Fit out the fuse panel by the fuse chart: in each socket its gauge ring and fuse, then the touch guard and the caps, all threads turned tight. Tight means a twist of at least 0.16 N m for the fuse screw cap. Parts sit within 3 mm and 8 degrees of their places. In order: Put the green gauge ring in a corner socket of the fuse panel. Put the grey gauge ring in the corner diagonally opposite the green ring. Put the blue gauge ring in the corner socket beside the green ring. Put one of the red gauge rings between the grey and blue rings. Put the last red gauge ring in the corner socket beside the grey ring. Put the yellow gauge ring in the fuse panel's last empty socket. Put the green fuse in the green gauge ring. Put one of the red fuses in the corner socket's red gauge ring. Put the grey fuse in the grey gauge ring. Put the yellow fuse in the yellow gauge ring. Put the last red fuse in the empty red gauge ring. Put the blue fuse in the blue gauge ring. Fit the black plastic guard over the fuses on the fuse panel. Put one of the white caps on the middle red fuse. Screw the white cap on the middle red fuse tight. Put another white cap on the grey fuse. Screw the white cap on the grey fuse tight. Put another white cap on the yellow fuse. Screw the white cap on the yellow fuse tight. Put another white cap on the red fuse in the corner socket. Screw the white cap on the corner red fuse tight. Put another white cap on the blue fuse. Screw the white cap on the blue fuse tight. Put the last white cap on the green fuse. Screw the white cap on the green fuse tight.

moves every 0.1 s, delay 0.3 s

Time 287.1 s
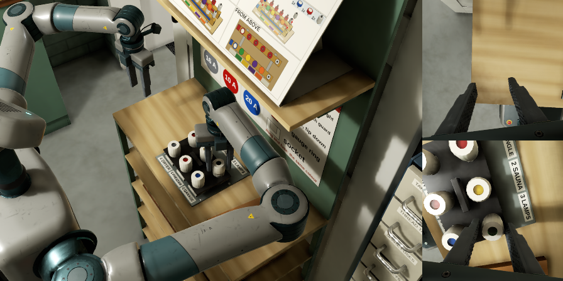C550 R501786462500600500599500511043e532722383 L439775533500600500570500429056e356720549

R500499499500523500490
R500499499500545500500
R500499499500561500500
R500500499500567500500e499496502
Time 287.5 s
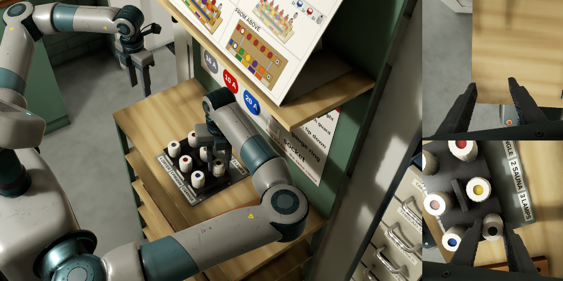C550 R501786462500600500600500508037e532722383 L439775533500600500570500429056e356720549

R500500499500569500500
R500500499500569500500
R500500498500569500500
R500500498500569500500
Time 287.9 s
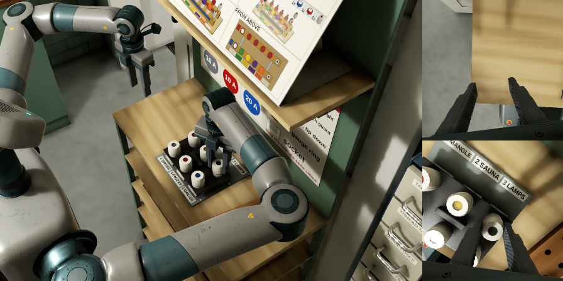C550 R500786462500600500582500442037e532721383 L439775533500600500570500429056e356720549

R500500498500569500500e499495501
R500500498500569500500
R500500498500569500500
R500500498500570500500
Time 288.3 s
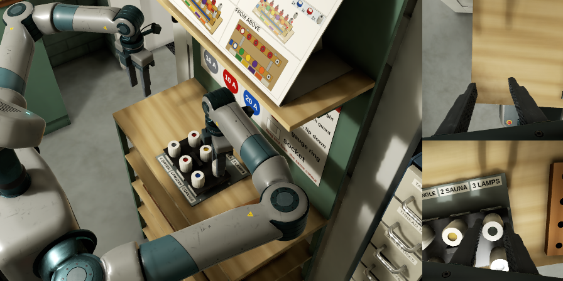C550 R500786462500600500514500401037e532720383 L439775533500600500570500429056e356720549

R500500498500570500500
R500500498500569500500
R500500498500569500500e499494501
R500500498500569500500
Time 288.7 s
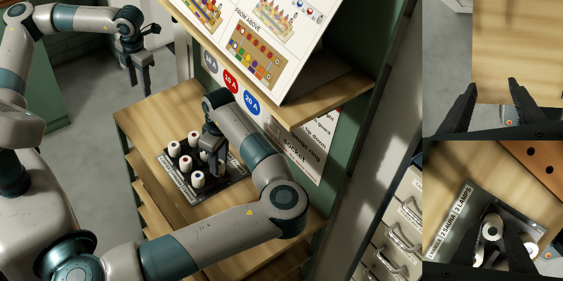C550 R500786462500600500429500430037e532718383 L439775533500600500570500429056e356720549

R500500497500569500500
R500500497500569500500
R500500497500570500500
R500500497500570500500
